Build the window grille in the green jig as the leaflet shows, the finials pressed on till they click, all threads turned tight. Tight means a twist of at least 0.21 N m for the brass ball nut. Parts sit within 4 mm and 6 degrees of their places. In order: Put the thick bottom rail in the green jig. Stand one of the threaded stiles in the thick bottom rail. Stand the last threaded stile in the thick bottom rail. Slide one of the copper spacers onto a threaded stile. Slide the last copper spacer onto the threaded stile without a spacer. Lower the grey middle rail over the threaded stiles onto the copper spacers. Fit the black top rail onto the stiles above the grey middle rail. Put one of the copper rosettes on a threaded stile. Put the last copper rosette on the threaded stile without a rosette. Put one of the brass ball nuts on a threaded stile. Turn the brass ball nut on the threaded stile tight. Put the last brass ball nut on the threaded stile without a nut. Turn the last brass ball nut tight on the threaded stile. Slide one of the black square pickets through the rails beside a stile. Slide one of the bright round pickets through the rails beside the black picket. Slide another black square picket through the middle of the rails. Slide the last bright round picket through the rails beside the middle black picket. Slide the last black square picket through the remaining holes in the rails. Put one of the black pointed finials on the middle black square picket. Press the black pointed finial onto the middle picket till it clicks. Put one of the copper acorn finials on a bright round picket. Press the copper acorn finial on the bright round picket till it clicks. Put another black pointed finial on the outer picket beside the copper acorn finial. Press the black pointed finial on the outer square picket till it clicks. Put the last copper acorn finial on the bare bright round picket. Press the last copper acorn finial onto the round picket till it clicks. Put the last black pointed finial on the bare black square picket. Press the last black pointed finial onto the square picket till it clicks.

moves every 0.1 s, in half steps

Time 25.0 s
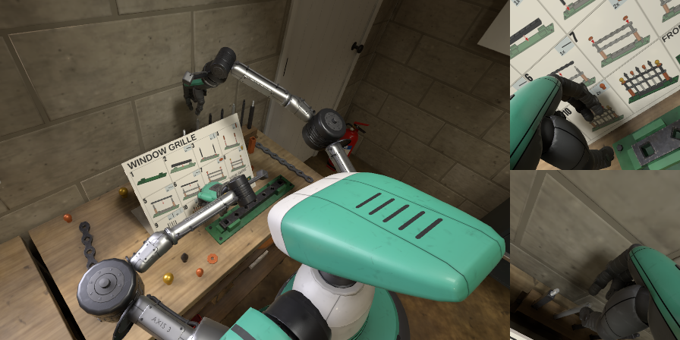C545 R471629437499600498426501567010t515529624i515564625m506544574r490540566l479539560e569608402 L497673374499600499572500430040t515480624i524426626m506426626r490460566l479461560e460633293

R455570496 L414476435e467496394
R481568497 L415478433e476498392
R494554498i500501500 L415478436e484498391
R498532499 L414480435
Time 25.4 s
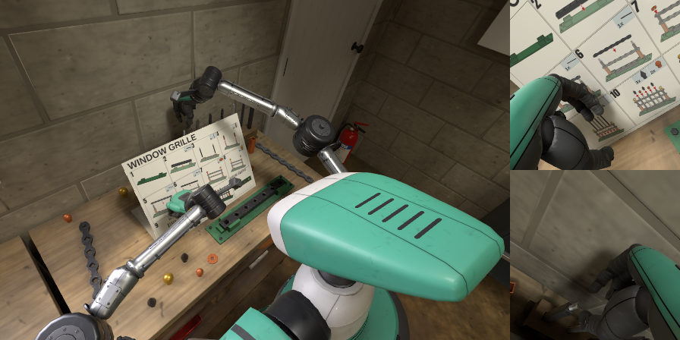C545 R465643437498600498426500567014t515527624i515567625m506544574r490540566l479539560e565613403 L479669360499600500572500430040t515480624i524426626m506426626r490460566l479461560e454633270

R498512499 L411480436
L410482437500500500500
L407482441
L411484446502500501500
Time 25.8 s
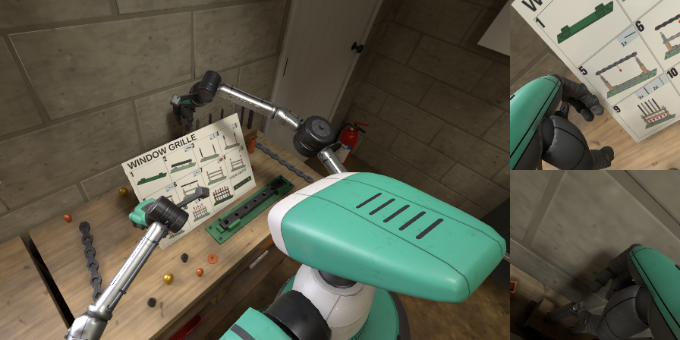C545 R464644437498600498426500567014t515526624i515567625m506544574r490540566l479539560e566614403 L461665347500600500572500430040t515480624i524426626m506426626r490460566l479461560e456633249

L419486453
L432490464
L449496476
L470498484
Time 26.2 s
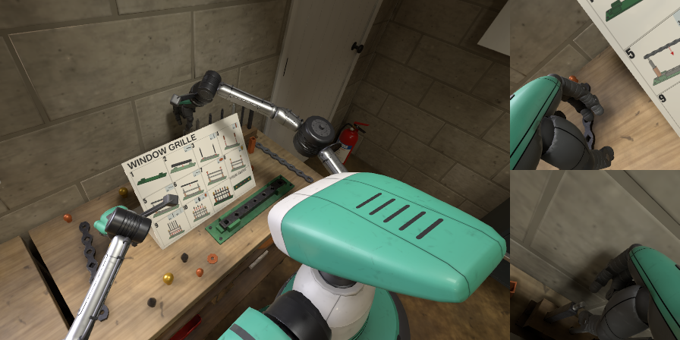C545 R465644437498600498426500567014t515526624i515567625m506544574r490540566l479539560e566614403 L446663339500600500572500430040t515480624i524426626m506426626r490460566l479461560e459634239

L487498494
hold
hold
hold
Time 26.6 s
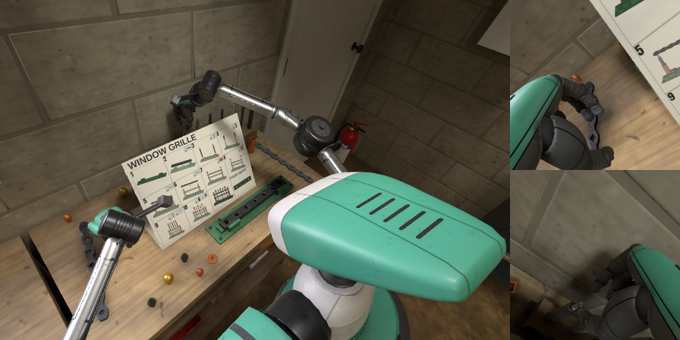C545 R465644437498600498426500567014t515526624i515567625m506544574r490540566l479539560e566614403 L445663338500600500572501430040t515480624i524426626m506426626r490460566l479461560e459634238

hold
hold
L502500501
hold
L502500501
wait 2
R501518498499502502500
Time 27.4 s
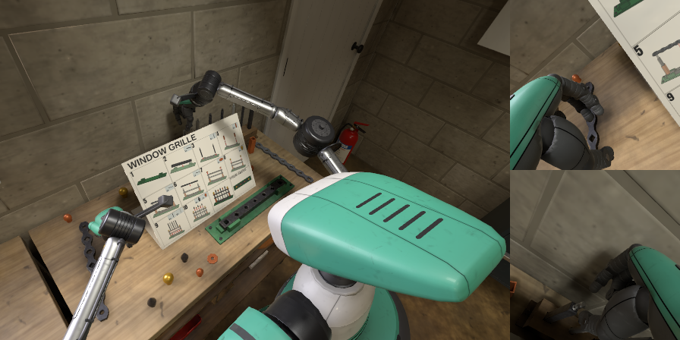C545 R465644437498600498426500567014t515526624i515567625m506544574r490540566l479539560e566614403 L445663339500600500572501430040t515480624i524426626m506426626r490460566l479461560e459634238

R501536498499504502500
R502550501
R502548501
R500544500
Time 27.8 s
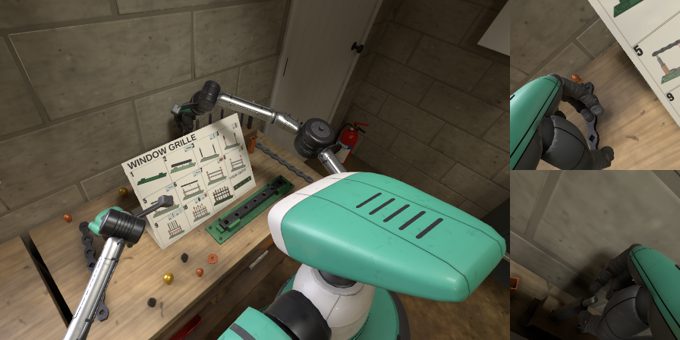C545 R465653437497600498427499569014t515526624i515567625m506544574r490540566l479539560e567618405 L445663339500600500572501430040t515480624i524426626m506426626r490460566l479461560e459634238

R500536500
R500520500
hold
hold
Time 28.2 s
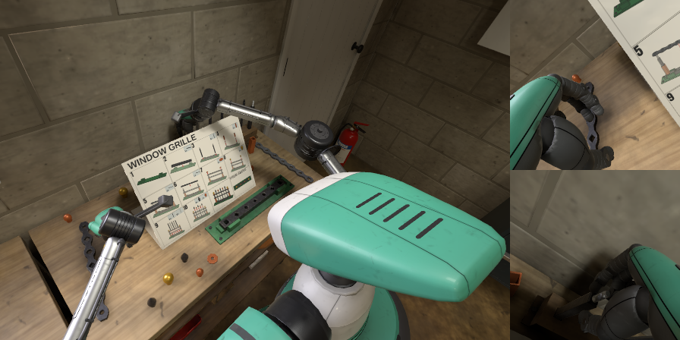C545 R464658437497600498427499569014t515526624i515567625m506544574r490540566l479539560e568620406 L445663339500600500572501430040t515480624i524426626m506426626r490460566l479461560e459634238

hold
hold
hold
hold
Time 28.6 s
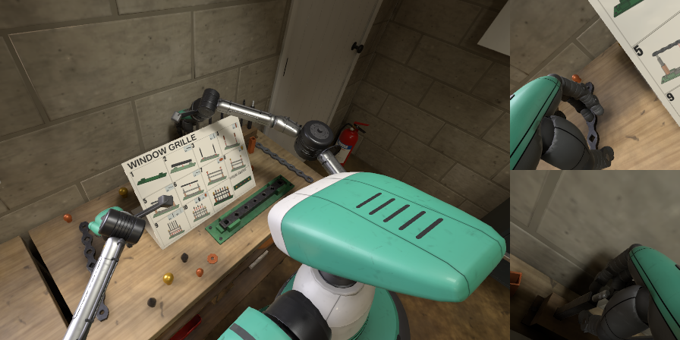C545 R465658437497600498427499569014t515526624i515567625m506544574r490540566l479539560e568620406 L445663339500600500572501430040t515480624i524426626m506426626r490460566l479461560e459634238

hold
R501498498t500504500i500495500
hold
Rt500504500i500495500
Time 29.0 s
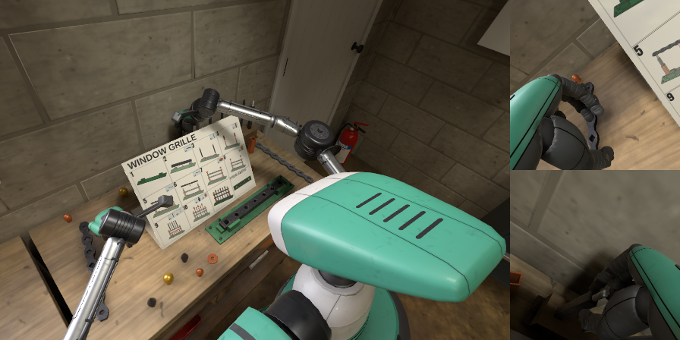C545 R465658436497600498427499569011t515528624i515565626m506544574r490540566l479539560e568620406 L445663339500600500572501430040t515480624i524426626m506426626r490460566l479461560e459634238

Rt500504500i500495500
Ri500495500
Rt500503500i501495500
Rt500504500i500498500
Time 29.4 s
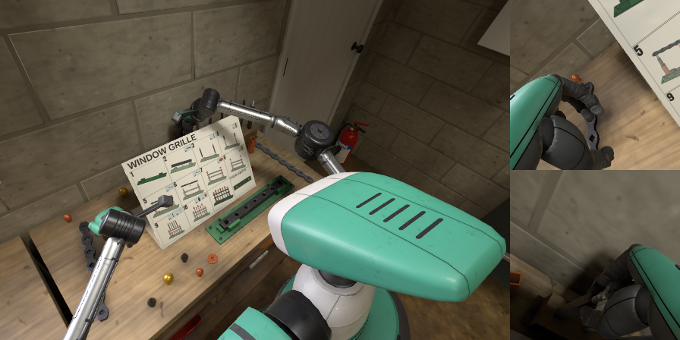C545 R465658436497600498427499569004t515532624i516559626m506544574r490540566l479539560e568620406 L445663339500600500572501430040t515480624i524426626m506426626r490460566l479461560e459634238

Rt500505499i501494498r500500499l500500499
Rt501511496i502488495m500500497r500500497l500500497
Rt502516494i503482493l501500497
Ri503484494m500500497r500500497
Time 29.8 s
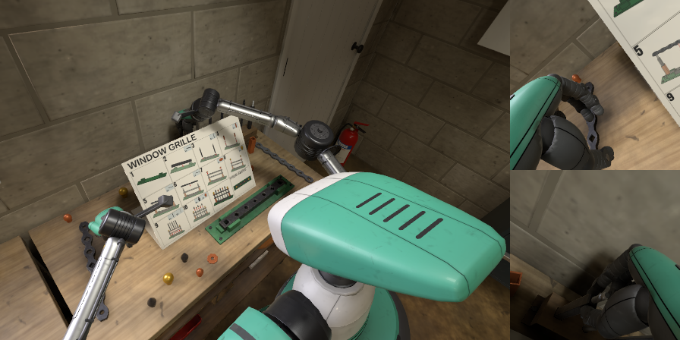C545 R465658436497600498427499569002t515533624i516557625m506544572r490540564l479539557e568620406 L445663339500600500572501430040t515480624i524426626m506426626r490460566l479461560e459634238

Rt502517494i503484494m500500497r500500497l501501497
Rm500500497
Rt502516495m500500497r500500497
Rm500500497r500500497l500500498
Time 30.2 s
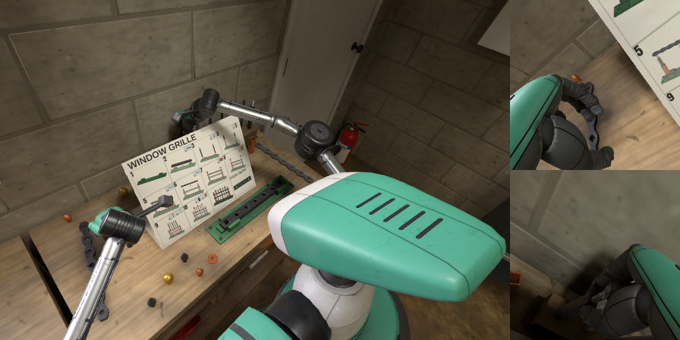C545 R465658436497600498427499569002t515534624i517557625m506544569r490540561l479540555e568620406 L445663339500600500572501430040t515480624i524426626m506426626r490460566l479461560e459634238

Rl501499501
hold
hold
Rl501499501
Rl501499501
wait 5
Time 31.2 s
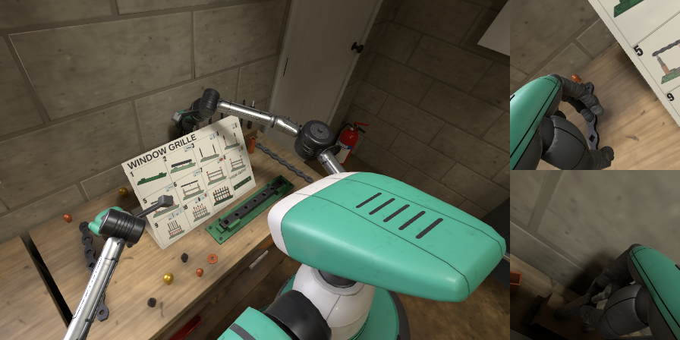C545 R465658436497600498427499569002t515534624i517557625m507544567r490540559l480538556e568620406 L445663339500600500572501430040t515480624i524426626m506426626r490460566l479461560e459634238

R500478500
R500456500
R501440498
R502440497e497470486
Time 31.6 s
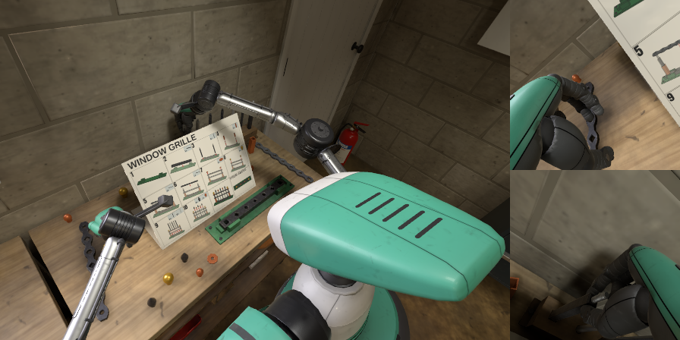C545 R465650437497600498427499569002t515534624i517557625m506544567r490540559l480538556e567618405 L445663339500600500572501430040t515480624i524426626m506426626r490460566l479461560e459634238

R501442498 Le501492498
R500454500
R500474500
R501490498
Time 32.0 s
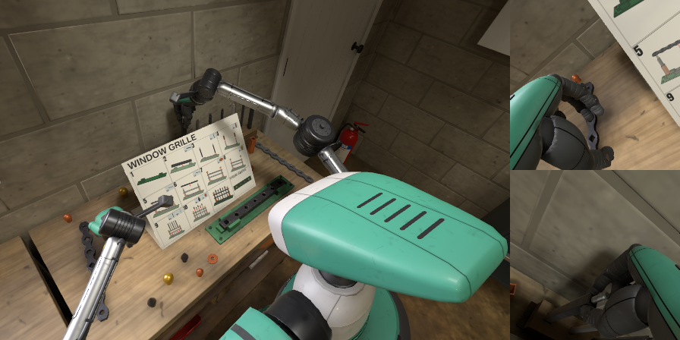C545 R464643436497600498427499569002t515534624i517557625m506544567r490540559l480538556e565613403 L445663339500600500572501430040t515480624i524426626m506426626r490460566l479461560e459633238

hold
hold
R503490499
R503482499
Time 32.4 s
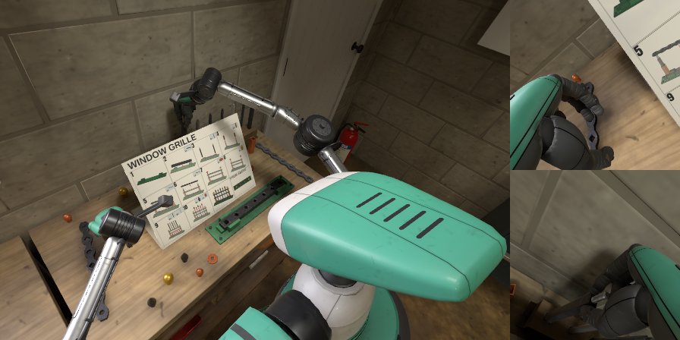C545 R465642437497600498427499569002t515534624i517557625m506544567r490540559l480538556e566613403 L445663339500600500572501430040t515480624i524426626m506426626r490460566l479461560e459633238

R503468499502498501500
R504454498502496501500
R508434496501494503500
R513420494501492503500
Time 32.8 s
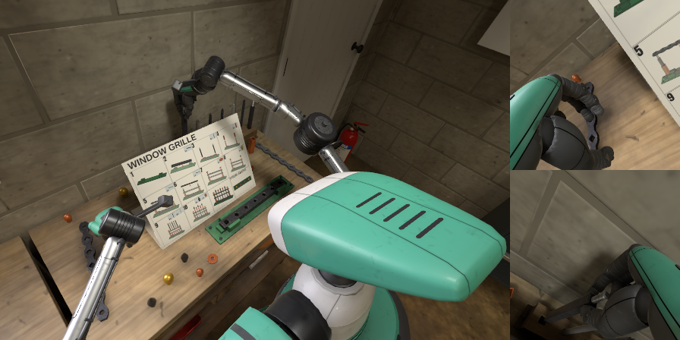C545 R466631436496600498425498566002t515534624i517557625m506544567r490540559l480538556e565610401 L445663339500600500572501430040t515480624i524426626m506426626r490460566l479461560e459633238

R519406493503490502500
R523398491505488503500
R531392487506486506500
R537392481504484508500
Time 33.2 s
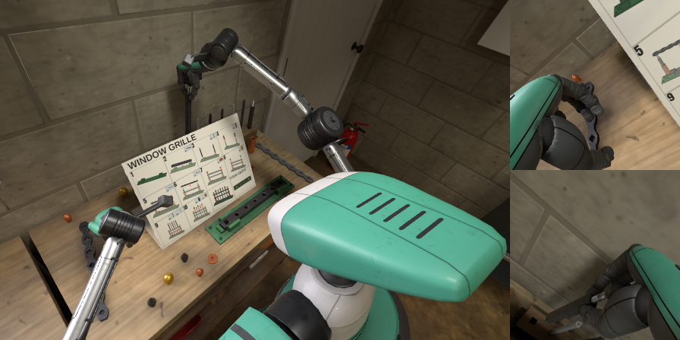C545 R471610434492600501420493559002t515534624i517557625m506544567r490540559l480538556e566603398 L445663339500600500572501430040t515480624i524426626m506426626r490460566l479461560e459633238

R543398476505480511500e540462501
R546406468507478512500
R547418462508474513500
R544430455507472514500
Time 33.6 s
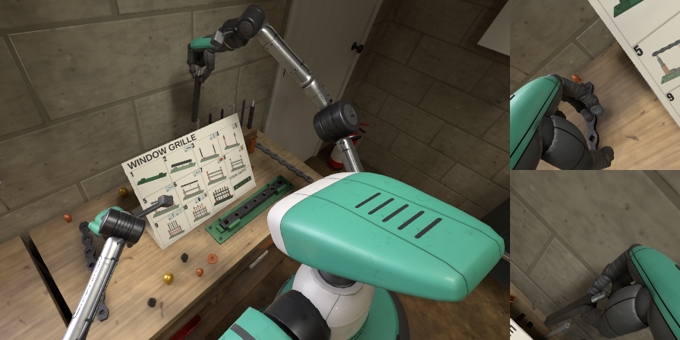C545 R479592428483598505412483544002t515534624i517557625m506544567r490540559l480538556e576596400 L445663339500600500572501430040t515480624i524426626m506426626r490460566l479461560e459633238

R541452450506468513500
R537472445503466509500
R532494442503464507500
R528510437502462504500e542520523
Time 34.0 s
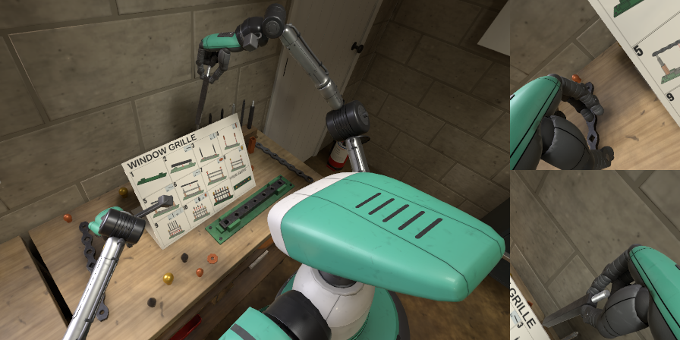C545 R487587416475597503405475520002t515534624i517557625m506544567r490540559l480538556e586599405 L445663339500600500572501430040t515480624i524426626m506426626r490460566l479461560e459633238

R523528436501462503500e537528524
R523542436500460500500e531538526
R521558440499460494500e521540523
R521566440500460493500
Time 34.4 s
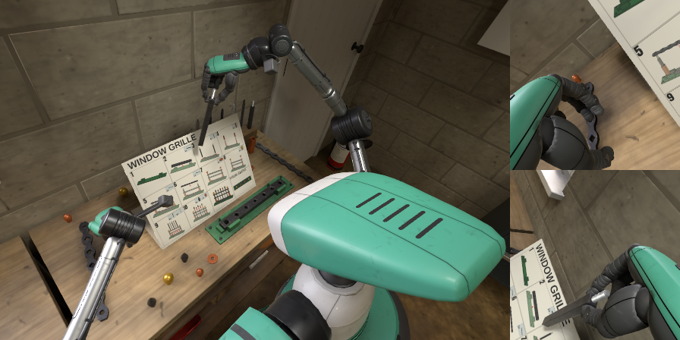C545 R492597403477597497403476493002t515534624i517557625m506544567r490540559l480538556e593605410 L445663339500600500572501430040t515480624i524426626m506426626r490460566l479461560e459633238

R521578440501462491500
R523584441502462489500
R525590445502462489500
R528592447503462488500e517540514
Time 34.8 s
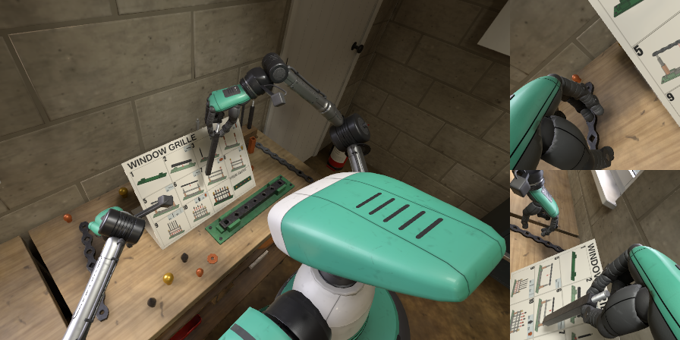C545 R497615390484599494407483466002t515534624i517557625m506544566r490540559l480538556e596614414 L445663339500600500572501430040t515480624i524426626m506426626r490460566l479461560e459633238

R529596450503464488500e517538511
R529596452505466489500e515538510
R532590456504468491500e516536508
R530586462506470492500
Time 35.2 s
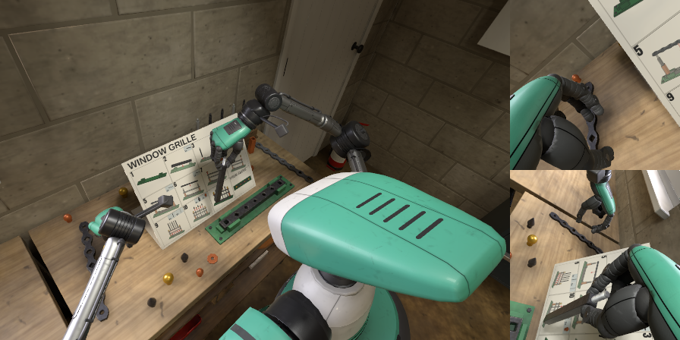C545 R504635381492600495417491445002t515534624i517557625m506544566r490540559l480538556e600622416 L445663339500600500572501430040t515480624i524426626m506426626r490460566l479461560e459633238

R526572469504474493500
R524560475503478495500
R519544482502482497500
R513530487502488497500
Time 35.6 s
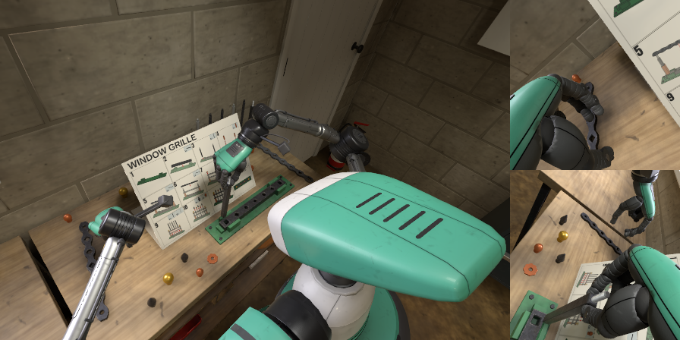C545 R508647376496600497426495433002t515534624i517557625m506544566r490540559l480538556e602628417 L445663339500600500572501430040t515480624i524426626m506426626r490460566l479461560e459633238

R507516493501492498500
R504508498501494498500
R503502499
hold
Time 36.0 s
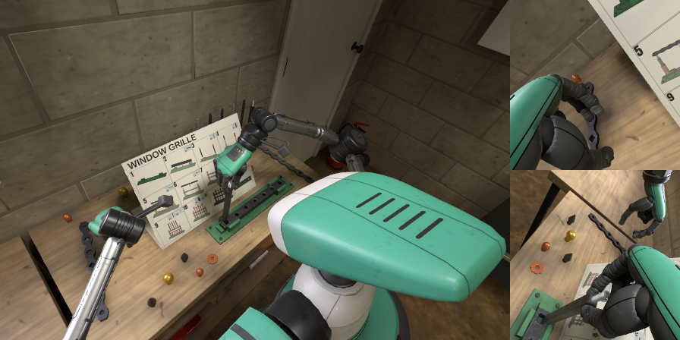C545 R509649376497600498429496430002t515534624i517557625m506544566r490540559l480538556e602629417 L445663339500600500572501430040t515480624i524426626m506426626r490460566l479461560e459633238

hold
hold
R501498498
R503500495
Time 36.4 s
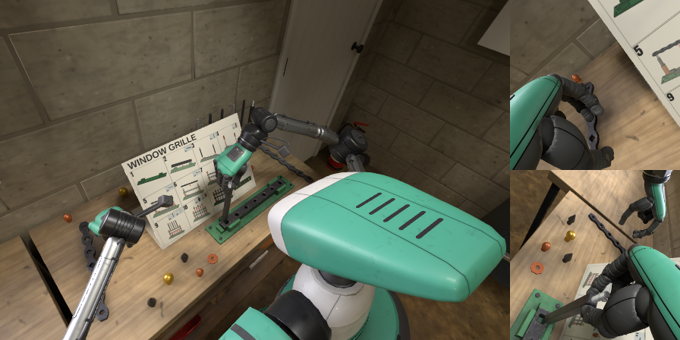C545 R509649376497600498429496430002t515534624i517557625m506544566r490540559l480538556e602629417 L445663339500600500572501430040t515480624i524426626m506426626r490460566l479461560e459633238

R506500494500498500500
R506500494
R506500494500498500500
R506500494500498500500
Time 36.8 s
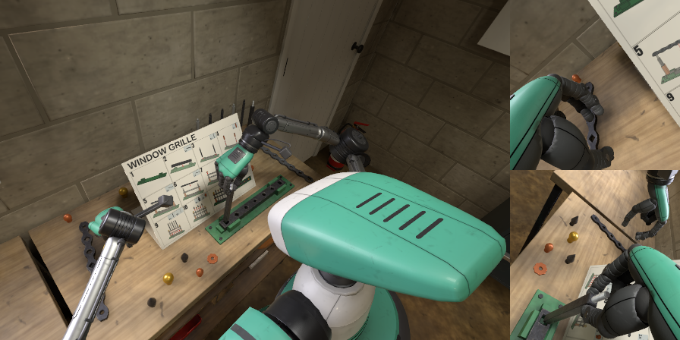C545 R510649375497600498429496429002t515534624i517557625m506544566r490540559l480538556e602630417 L445663339500600500572501430040t515480624i524426626m506426626r490460566l479461560e459633238

hold
hold
hold
R503500499
R503504499
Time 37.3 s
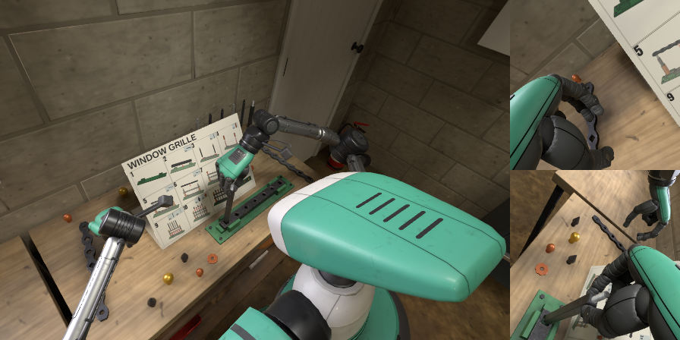C545 R511650374497600498430496429002t515534624i517557625m506544566r490540559l480538556e603630417 L445663339500600500572501430040t515480624i524426626m506426626r490460566l479461560e459633238

R502506501
R500508500
R500508500
R501508498
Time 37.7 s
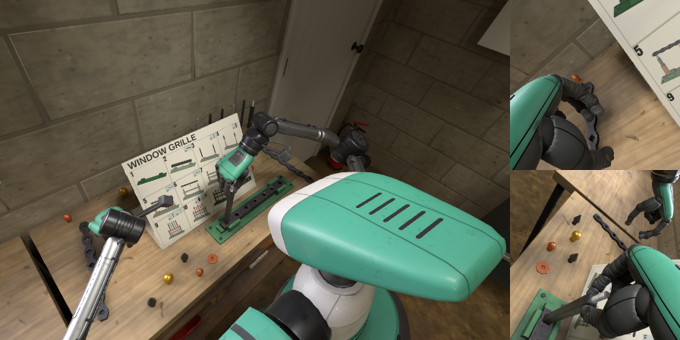C545 R511652375497600498430496429002t515534624i517557625m506544566r490540559l480538556e603631418 L445663339500600500572501430040t515480624i524426626m506426626r490460566l479461560e459633238

R500508500
R500508500e504498501
R499508502e504498501
R500508500e504500501
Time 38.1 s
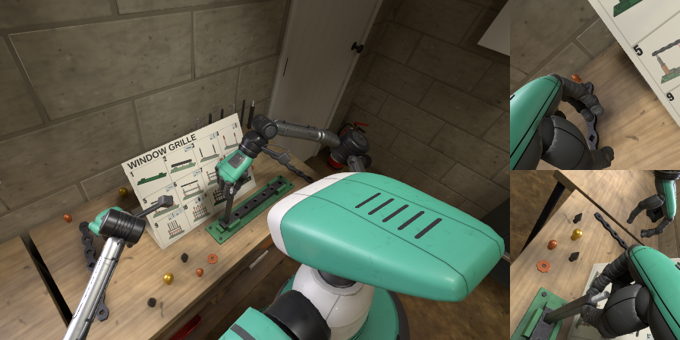C545 R511654375497600498430496429002t515534624i517557625m506544566r490540559l480538556e604631418 L445663339500600500572501430040t515480624i524426626m506426626r490460566l479461560e459633238

R500508500
R500508500
R499508502
R499508502
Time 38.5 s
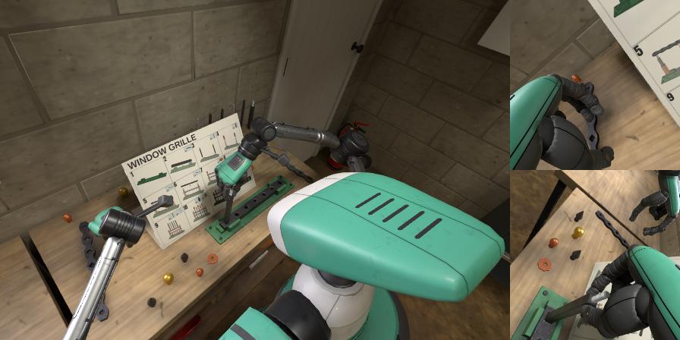C545 R510656375497600498430496429002t515534624i517557625m506544566r490540559l480538556e604632418 L445663339500600500572501430040t515480624i524426626m506426626r490460566l479461560e459633238

R499508502
R499510502i502488496l500499502
Ri501490497
R500498500
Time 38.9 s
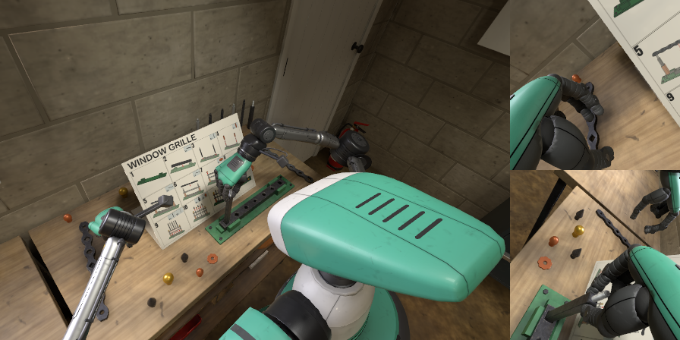C545 R510658375497600498430496429001t516535624i517559626m506544566r490540559l479537557e604632418 L445663338500600500572501430040t515480624i524426626m506426626r490460566l479461560e459633238

Rl501499501
Rt501514495i501488495
Rl501499501
R501498498
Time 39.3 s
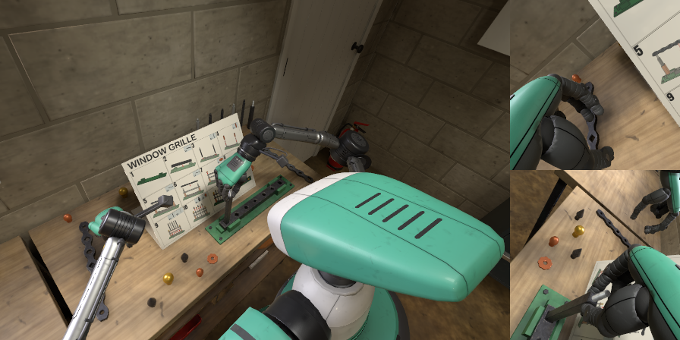C545 R510658375497600498430496429001t516535624i516559625m506544566r490540559l480536558e604632418 L445663339500600500572501430040t515480624i524426626m506426626r490460566l479461560e459633238

hold
Rt501513495
R500500500t500506498i501494498
R500498500t500499500i500501500
hold
Rt500499500i500502500
Rt500498500i500502500
Rt500497500i499503500
Rt500494500i499506500m500500502r500500502l500501500
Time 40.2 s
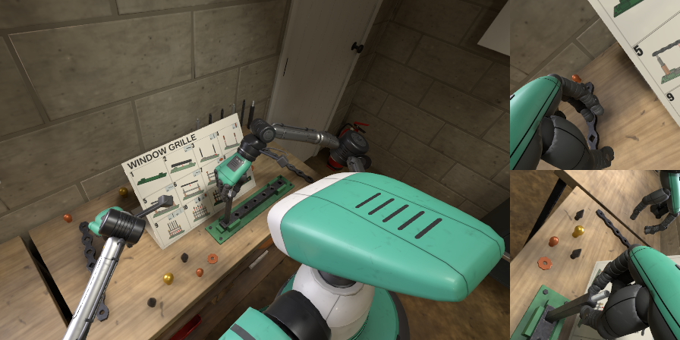C545 R510657375497600498430496429006t516532624i516562626m506544566r490540559l480536558e604632418 L445663339500600500572501430040t515480624i524426626m506426626r490460566l479461560e459633238

Rm500498504r500500504
Rm500498504r500499504l500502501
Rm500499504r500500502l500502501
Rt499499501r500500502
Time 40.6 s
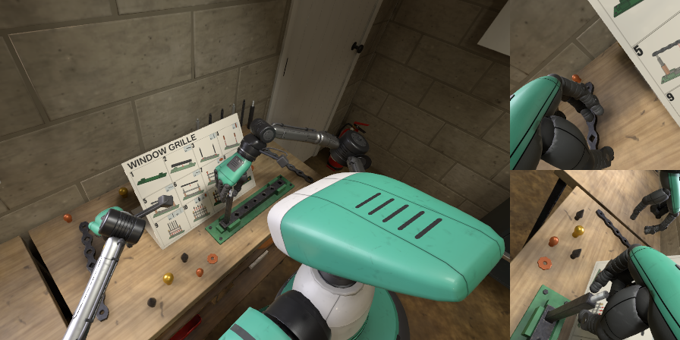C545 R510657375497600498430496429013t516527624i515567626m507542571r490540563l479538559e604632418 L445663339500600500572501430040t515480624i524426626m506426626r490460566l479461560e459633238

R500498500r500500502
R501484498m500501502
R501464498r500500502
R500448500
